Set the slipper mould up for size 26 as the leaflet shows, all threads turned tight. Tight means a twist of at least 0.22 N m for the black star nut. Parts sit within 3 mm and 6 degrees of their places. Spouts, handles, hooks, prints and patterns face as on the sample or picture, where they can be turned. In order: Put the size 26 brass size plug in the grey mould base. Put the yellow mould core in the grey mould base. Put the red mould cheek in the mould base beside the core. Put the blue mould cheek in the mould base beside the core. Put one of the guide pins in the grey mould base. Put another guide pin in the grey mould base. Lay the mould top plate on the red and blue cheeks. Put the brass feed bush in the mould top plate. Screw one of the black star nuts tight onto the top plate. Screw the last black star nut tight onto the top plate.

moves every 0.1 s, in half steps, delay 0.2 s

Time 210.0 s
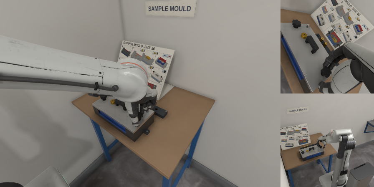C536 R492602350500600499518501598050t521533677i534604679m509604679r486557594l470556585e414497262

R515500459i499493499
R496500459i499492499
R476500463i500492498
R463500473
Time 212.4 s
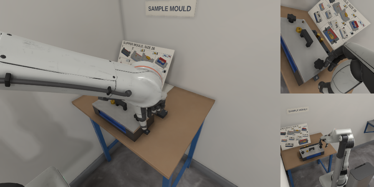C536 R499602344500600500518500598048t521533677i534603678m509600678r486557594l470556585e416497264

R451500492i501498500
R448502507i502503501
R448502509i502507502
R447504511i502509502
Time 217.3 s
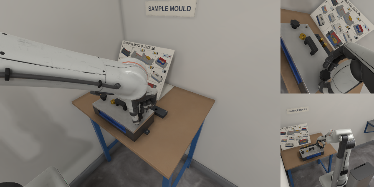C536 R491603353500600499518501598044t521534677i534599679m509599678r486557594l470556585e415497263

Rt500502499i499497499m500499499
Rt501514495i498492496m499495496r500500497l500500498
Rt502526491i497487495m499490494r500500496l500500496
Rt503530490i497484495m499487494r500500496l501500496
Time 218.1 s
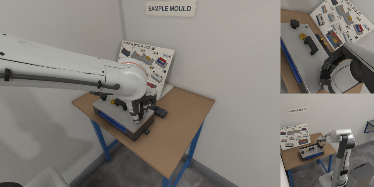C536 R491604353500600499520501598026t521542676i534589678m509590677r486557589l470556580e415497263

R501498498499540497500
R502498497499538497500t506530490m500485494r499501496l500501497
R504498498500536500500
R502498497500534500500t508529490r499501497l500501498
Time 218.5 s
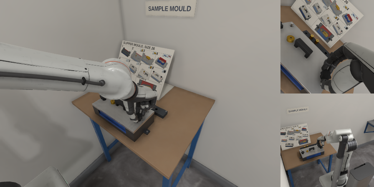C536 R491603354500600499548501588026t518542676i534588678m508591678r486558584l470557576e410498258

R502498497499534497500
R502498497498528499500t510530490r500502498l500501499
R503498495498520499500
R505498496498516499500
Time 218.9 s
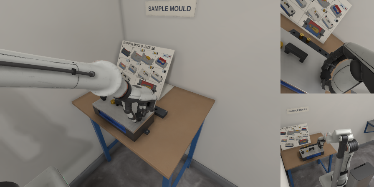C536 R491603354500600500569500573026t517543676i535587678m509591678r486559581l469559573e409498255

R501498498500496500500
Rt513530490m498483493r500501499
hold
hold
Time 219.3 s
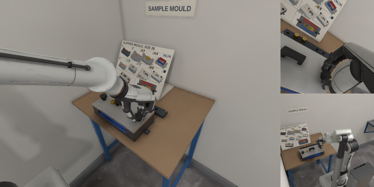C536 R491603354500600500573500569025t517542676i534587678m509591678r486560580l469559573e409498255

hold
R501500498t508520495i498491497m500489496
Rt502505499i499498499m500497499
Rt500499500i500501500m500501500
Rt500499500i500501500m500501500
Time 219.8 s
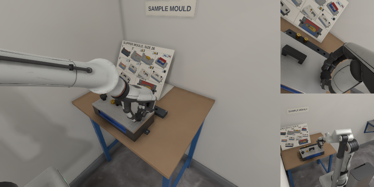C536 R491603354500600500572500570026t518542676i534587678m509591678r486561579l469559572e409498255

R502498497t500499500i500502500m500502500
Rt500498500i500503500m500502500
R501496498t501494500i499509500m500507500r500499502l500499502
R498494499t502492500i499511500r500495505l500499504
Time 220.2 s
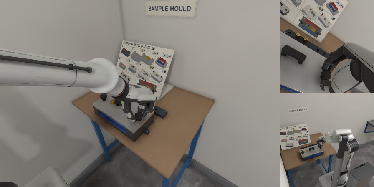C536 R491603354500600500572500569031t518540676i535590678m509594678r486561579l469559572e409498255

R498484499t503495500i499508500m500504500r500497509l500498504
R501470498t502499500i500502500r500499505l501498508
R501450498r500500503
R500436500t501501500r500500503l500501504
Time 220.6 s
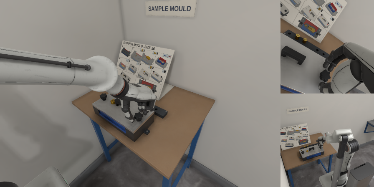C536 R491601354500600500572500569047t520532676i534601678m509600678r486557586l469557577e408498255

R500430500l501500502
R500430500r500500503
R501446498r500500503l501499501
R500466500r500500503l500499501
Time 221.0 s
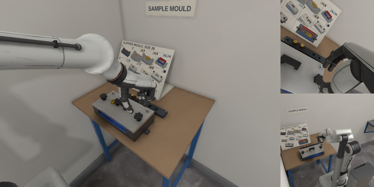C536 R491587354500600500572500569045t521533676i534600678m509600678r486557590l469557583e405499251

R500484500r500500503l500499501
hold
hold
hold
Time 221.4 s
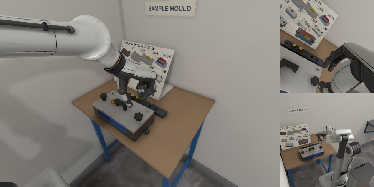C536 R491581354500600500572500569045t521533676i534600678m509600678r486557594l469555584e404499250

hold
hold
hold
hold
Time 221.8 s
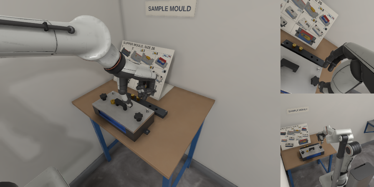C536 R491581354500600500572500569045t521533676i534600678m509600678r486557594l469555584e404499250

hold
hold
hold
hold
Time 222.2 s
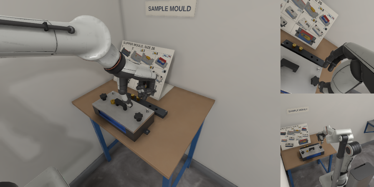C536 R491581354500600500572500569045t521533676i534600678m509600678r486557594l469555584e404499250

done
